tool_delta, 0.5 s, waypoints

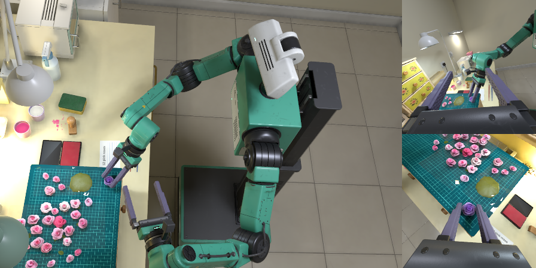R -102 1417 587, -48 78 -41, -65 0 76, 35. L 5 1177 466, -32 7 95, 93 23 30, 80. Camera 1589, 12 87 48, 99 -14 0

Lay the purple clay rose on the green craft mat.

R498500502500500500519 L500500500500500500500
